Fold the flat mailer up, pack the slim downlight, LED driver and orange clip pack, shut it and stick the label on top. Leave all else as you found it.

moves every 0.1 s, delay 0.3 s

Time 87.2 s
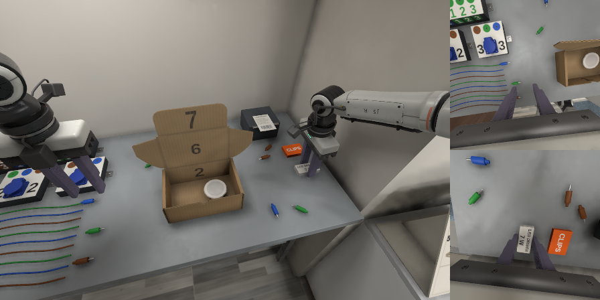C546 R568634358510599502479500598038e594538295 L423598313500600500598500521043e370539260

hold
R499486500
R497470500
R495454499
R493448498500498500500
R490456497500492500500
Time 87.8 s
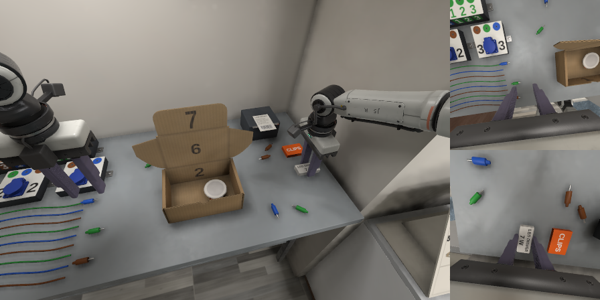C546 R568632357510599502479500598035e594537295 L423598313500600500598500521043e370539260

R486470494499486500500
R481484492499479500500
R478495491500474500500
R477500491500472500500
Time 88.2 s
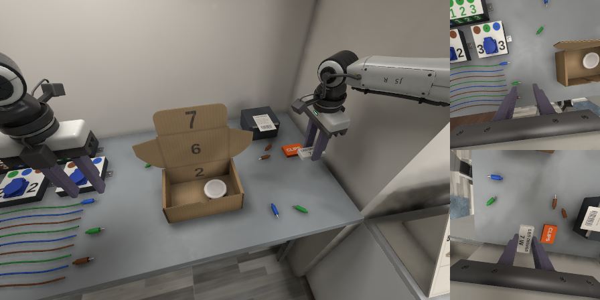C546 R565612357510599503474499597035e597527293 L423598313500600500598500521043e370539260

R476499492500471500500e497496501
R476499491499471501500e496497502
R476499490499471501500e497497501
R476500490500471500500
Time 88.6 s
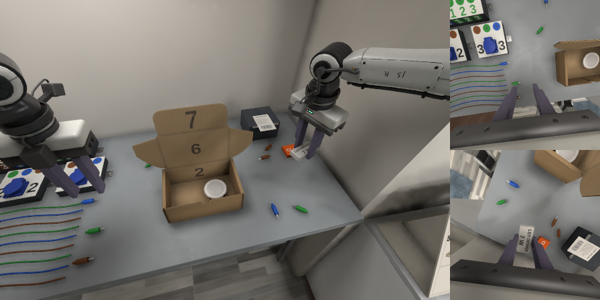C546 R556608353509599506441500581035e597525293 L423598313500600500598500521043e370539260

R476500491500472500500
R477499491500472500500
R477499491500471501500
R477500490500471501500
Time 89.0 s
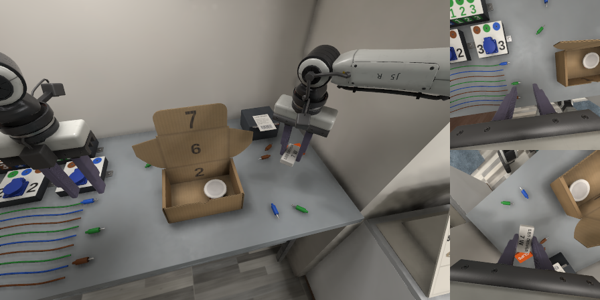C546 R545608349505599509412500547035e595523293 L423598313500600500598500521043e370539260

R475500490500473500500
R469499490500477500500
R463499490500483500500
R454500489500491500500
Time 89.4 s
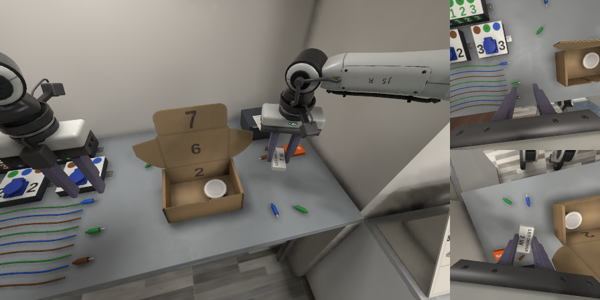C546 R536607346501599510401500511035e594524294 L423598313500600500598500521043e370539260

R446500488500497500500e459497513
R442500487500499500500
R442499488
R442500488
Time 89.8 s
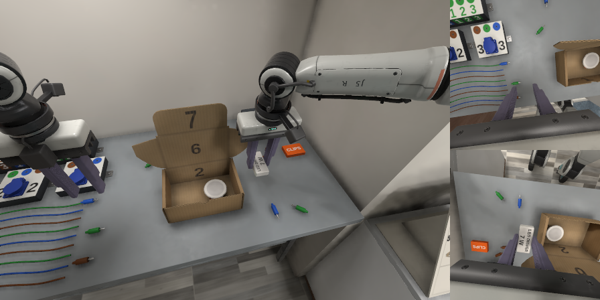C546 R519607340498599510402500480035e584525298 L423598313500600500598500521043e370539260

R442500488
R442500487
R446503489
R466520495
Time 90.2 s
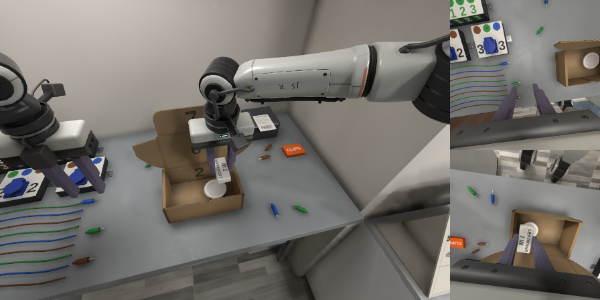C546 R493607335498600510402500479035e563525302 L423598313500600500598500521043e370539260

R488539501
R500549504
R501548504
R500536502
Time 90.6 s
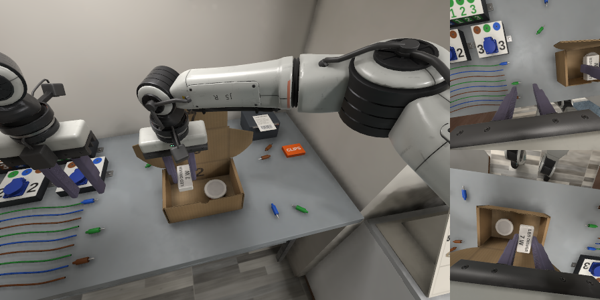C546 R472611331499600510402501479035e543529301 L423598313500600500598500521043e371539260

R500522500501500500510
R501510500
hold
hold
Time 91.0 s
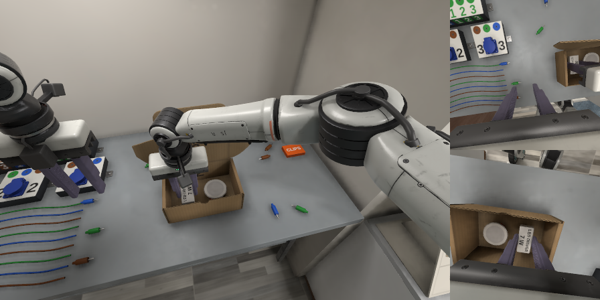C546 R472630332498600510402500479035e540541300 L423598313500600500598500521043e371539260

hold
hold
R500486499
R501471497
R501462495
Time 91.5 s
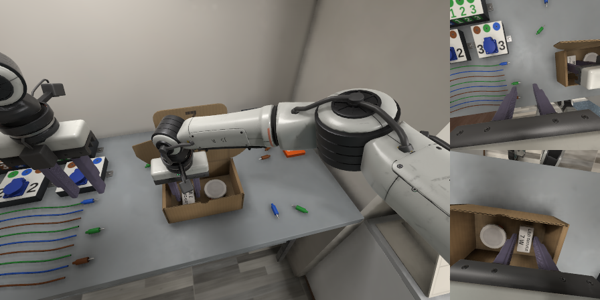C546 R472633332498599510402500479045e540542300 L423598313500600500598500521043e370539260

R501461494
R501460494e506473500
R506463496499500500540
R526477503499500500540
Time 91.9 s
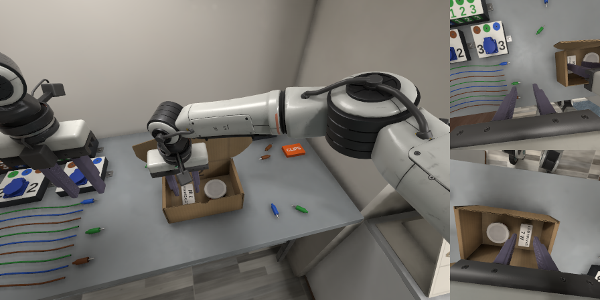C546 R472625331498599511402500479045e543535301 L423598313500600500598500521043e370539260

R548492512499500500540
R559500516500500500540
R560501515500500500533
R559500514
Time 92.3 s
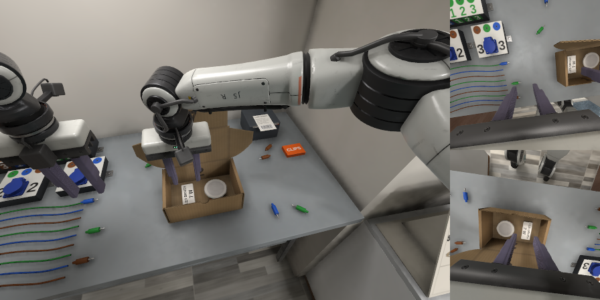C546 R477608330498599510402500479045e550526302 L423598313501600500598499521043e371539260

R559500515
R559500515
R559500515e540498487
R560500515
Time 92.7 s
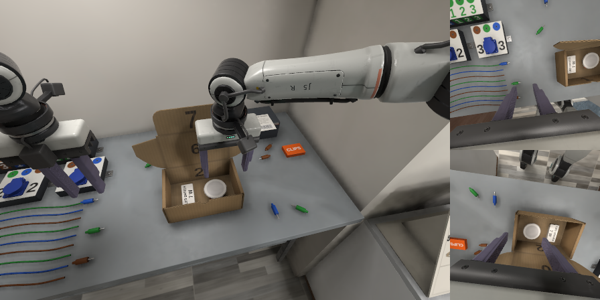C546 R503607336497599511402499479092e573524301 L423598313501600500598499521043e370539260

R559500515
R559500515
R558500516
R552500522503500499500
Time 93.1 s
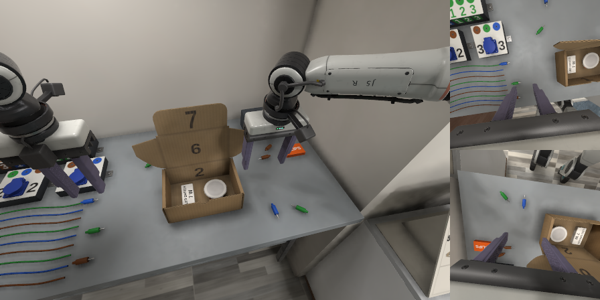C546 R529607343497599510402499479092e592524295 L423598313501600500598499521043e370539260

R543500530506499499500
R529501541510499500500e504504498
R516506548513499501500e497506503
R507519544512498500500e490513509
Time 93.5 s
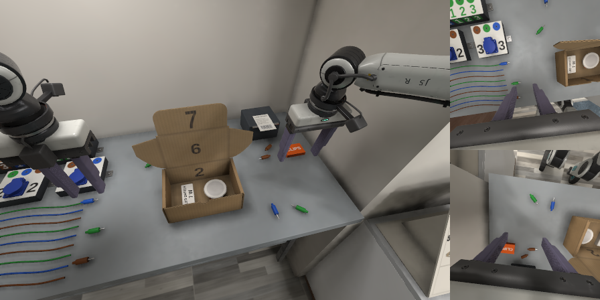C546 R551607349497599511402499479092e605526288 L423598313501600500598500521043e370539260

R502533535508499500500e486519511
R499542525505500500500
R497544517
R497529509
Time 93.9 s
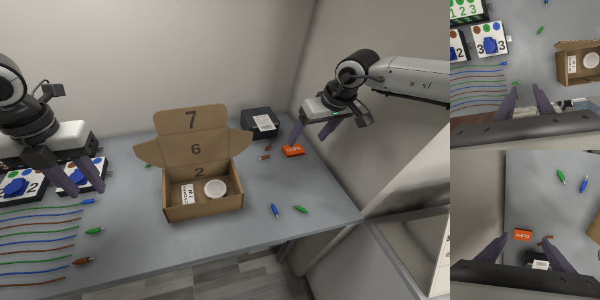C546 R563611369496596527403502477092e604530289 L423598313500600500598500521043e370539260

hold
hold
hold
hold
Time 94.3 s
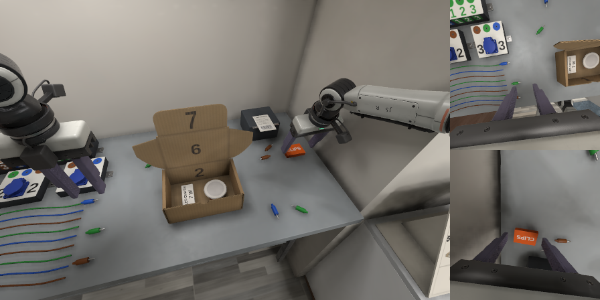C546 R562627376496595530403503476092e598540293 L423599313500600500598500521043e370539260

hold
R499500501
hold
hold
hold
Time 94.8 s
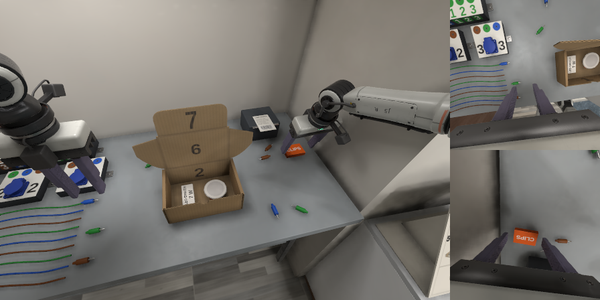C546 R562628377496595531403504477092e598540293 L423598313500600500598500521043e370539260

R499502504
R499504507
R499508507
R499511505
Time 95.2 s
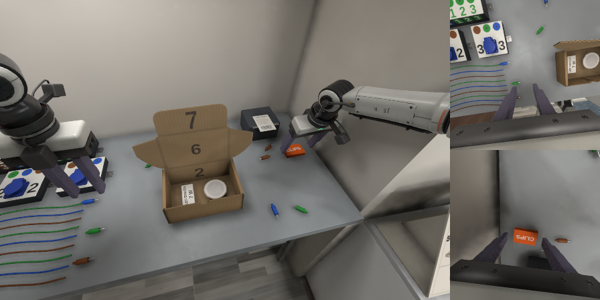C546 R562628377496595531403504477092e597540293 L423598313500600500598500521043e370539260

R500512504
R500511504
R500507502
hold
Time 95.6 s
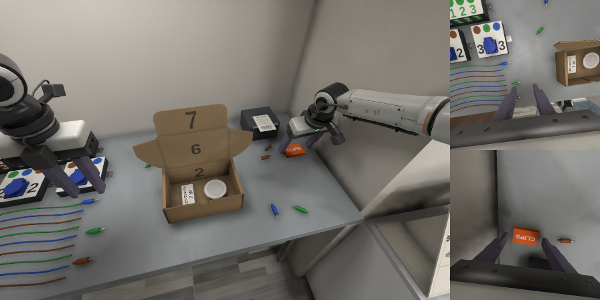C546 R561631380496595530403503477092e594542295 L423598313500600500598500521043e370539260

hold
R500500500500501500494
hold
R500500500500500500500
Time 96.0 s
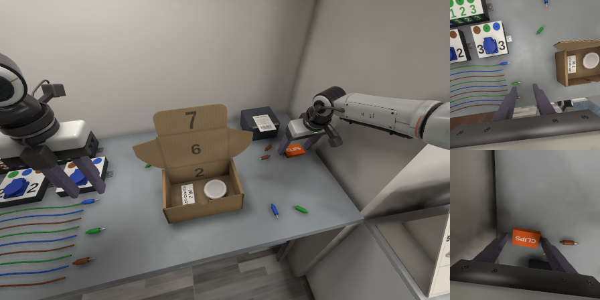C546 R561634381496595531403503477092e592544295 L423598313500600500598500521043e370539260

hold
hold
R500500500500500500494
hold
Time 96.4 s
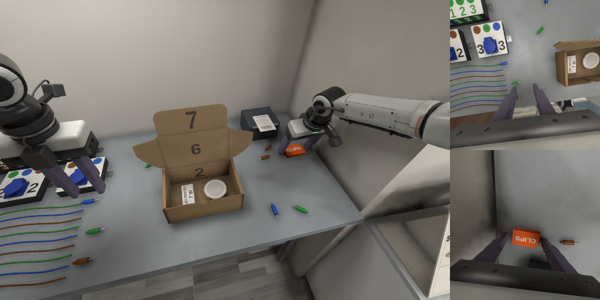C546 R562634381496595531403503477092e592544295 L423598313500600500598500521043e370539260

R500500500500500500494
hold
R500500500500500500494
hold
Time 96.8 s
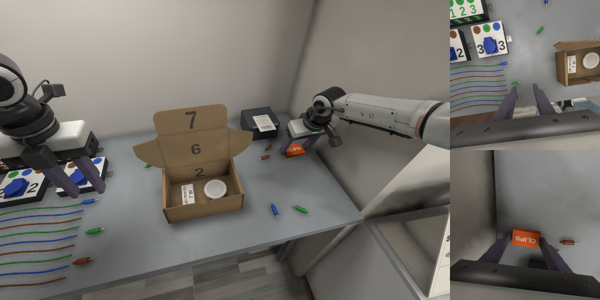C546 R562634381496595531403503477080e592544295 L423598313500600500598500521043e370539260

R500500500500500500494
hold
R500500500500500500494
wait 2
R500486496
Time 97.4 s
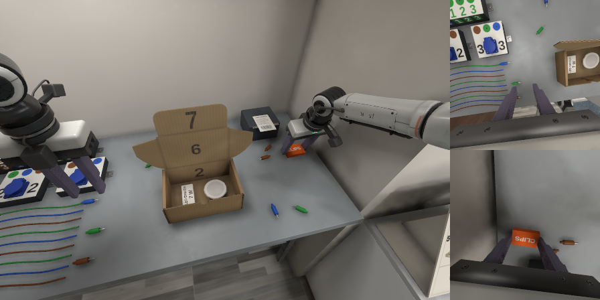C546 R562634381496595531403503477068e592544295 L423598313500600500598500521043e370539260

R501471491
R502457486
R502453482
R500458475
R498468467499500501500
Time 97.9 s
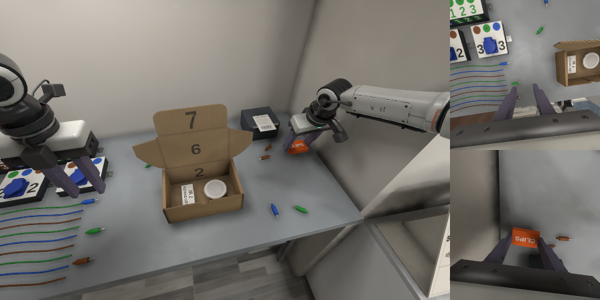C546 R562626378496595531403504477068e596540294 L423598313500600500598500521043e370539260

R495481458499501502500e525483479
R490492453499501503500
R479498457498501502500
R468499466
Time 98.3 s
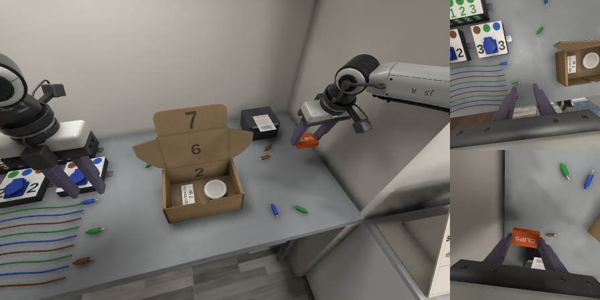C546 R562609366496595531403503478068e607530287 L423598313501600500598500521043e370539260

R457500477
R448500485
R445501488
R445501488500500501500
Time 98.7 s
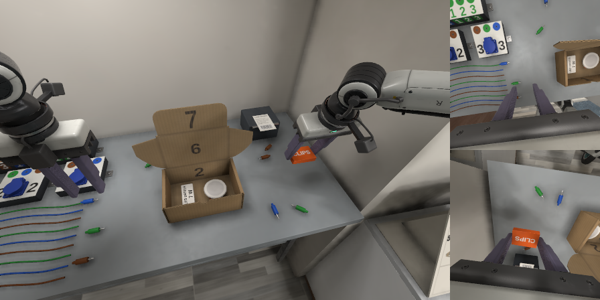C546 R551607349494595530402501479068e612526282 L423598313500600500598500521043e370539260

R445500488e463495521
R446500488
R446500488
R445500488
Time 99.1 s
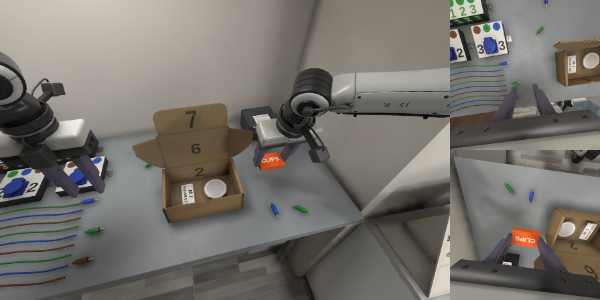C546 R530607344494595530402500479068e599525291 L423598313500600500598500521043e371539260

R445499489
R449502489
R469516494
R489531501
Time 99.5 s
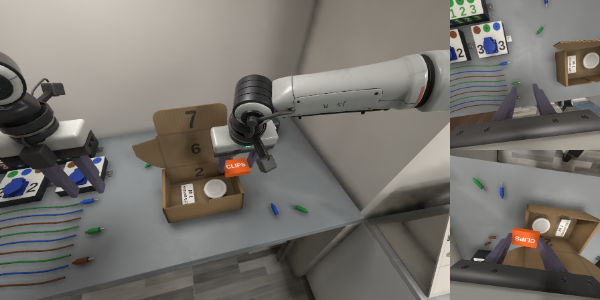C546 R503607339494595530402500479068e580524299 L423598313500600500598500521043e370539260

R499538504
R500537503
R500529502
R500520501500500500511
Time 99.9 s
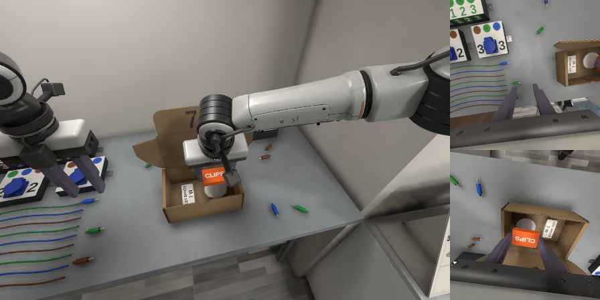C546 R492616337494595530402500479068e567529302 L423598313500600500598500521043e370539260

R501511500
hold
hold
hold
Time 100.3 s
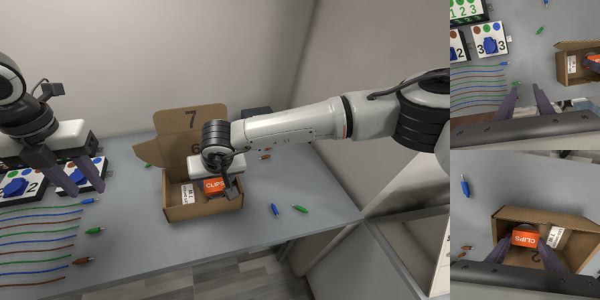C546 R492627338494595530402500479068e565536303 L423598313500600500598500521043e370539260

hold
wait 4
R501485498 L508495503499514501500
R502471496 L516490506498529502500
R502467495 L520488508498535503500
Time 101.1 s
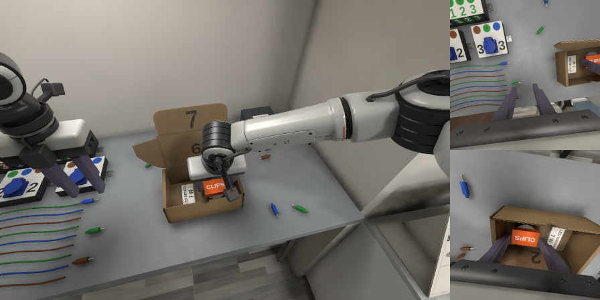C546 R492628338493595530402500479079e565537303 L423598313500600500598500521043e370539260

R501470494 L519488507498535502500e515493523
R501471495e504481498 L519488507498535502500
R502472495500502500494 L519488508499535502500
R509475499499515501500 L519488507498535502500
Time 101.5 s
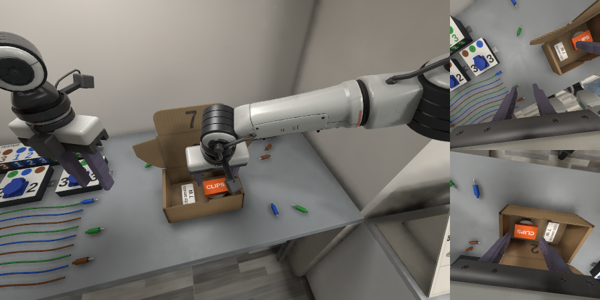C546 R492616336493595530402500479079e567531303 L429594316497600498598503480043e375538267

R516479503497529502500 L519489507498535502500e517492518
R519479505496535503500 L519489507498535502500e518486517
R520479505496536503494 L519489507498535502500e516482514
R520479505496536503494 L519488508498534502500e517480513
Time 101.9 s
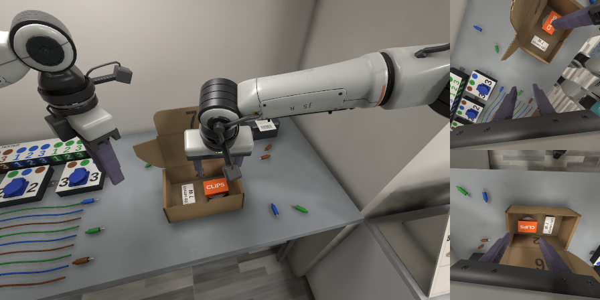C546 R495605335497595530400498494079e569524302 L438589319493600497574504433043e382535276

R519478505496536503494 L518488511499533502500
R520480504496536503494 L514492519499527501500
R520480505496536503494 L510496529499519501500
R520479506496536502494 L505499542499510501500
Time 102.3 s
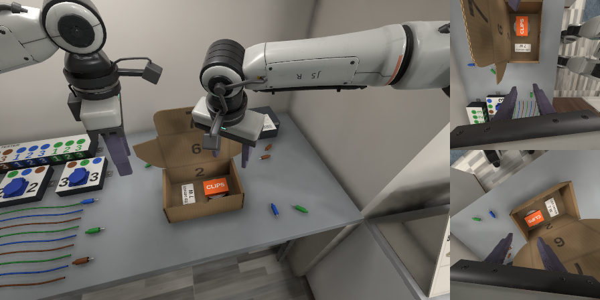C546 R503597337506597524409495541067e571520301 L445584322489599499536503407043e390528283

R518480506496535502494 L501502547500504500500
R512483511497531503494 L499502531
R505487519498525502494 L499501511
R494493531498515501495
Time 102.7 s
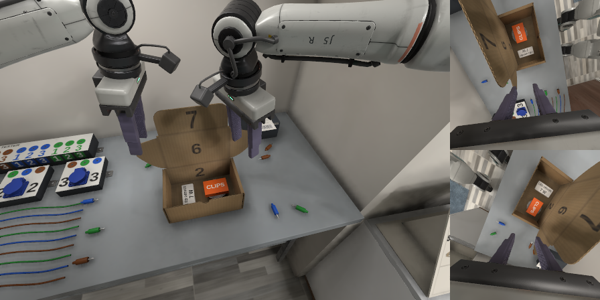C546 R512588339511599513444496583055e572516300 L450582334487599500507501400043e399526289

R485499539499506500500
R487502528
R495502511
R500500502
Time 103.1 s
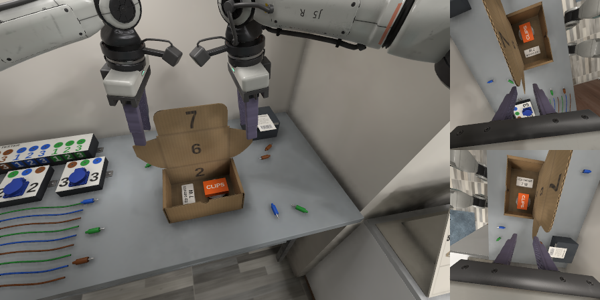C546 R514582347511599504479498598044e566516301 L450582342487599501506502400043e403526292

hold
R500501501501500500500 L500501500
R502508501499502500500 L500508501498500500500
R504517500497504499500 L500517502496501499500
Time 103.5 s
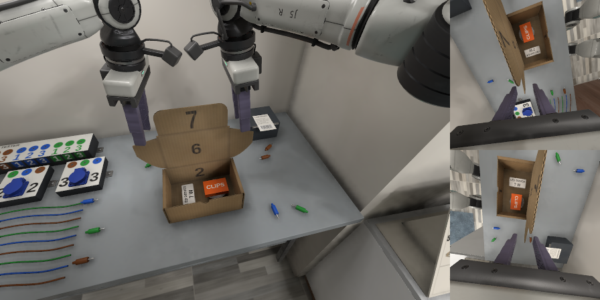C546 R510582354512599504480499598044e558518301 L449582342487599501506502400043e403526292

R504526500 L498526501e499508500
R504530499e505510502 L496530499500500500500
R503520499e506506501 L498520498
hold
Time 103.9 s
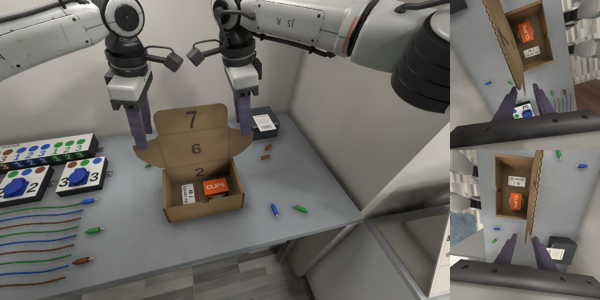C546 R511587355513599501484501599044e557520301 L449587343488599498505498400043e404528292

R500501500
R500500500500500500460 L499500500500500500460
R500500500500500500460 L499500500500500500460
R500500500500500500460 L500500500500500500460
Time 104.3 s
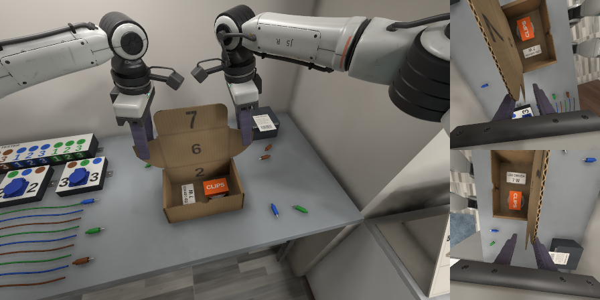C546 R513594354513599501483501599044e558523302 L449595342488599498505499400043e402531292

R500500500500500500460 L500500500500500500462
hold
hold
hold
